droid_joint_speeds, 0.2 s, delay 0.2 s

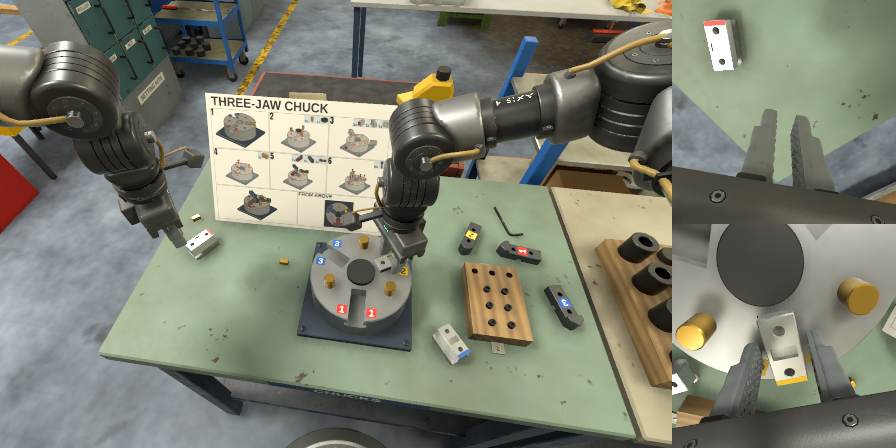R joints 96 14 -113 105 -68 0 -112, 477 -111 100, 0 0 -100, 93 37 0, 38. L joints 108 40 -117 114 -70 6 -76, 480 285 171, 0 0 -100, -85 -52 0, 14. Torso joints 844. Base. Camera 126 -1 653, 62 0 -78, -1 -100 0

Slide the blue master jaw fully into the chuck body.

[0.08, 0.01, 0.05, 0.07, -0.05, 0.06, 0.06, 0.66, 0.01, 0.08, -0.01, 0.01, -0.01, -0.01, 0.01, 0.88, 0.000, 0.000, 0.000, 0.00]
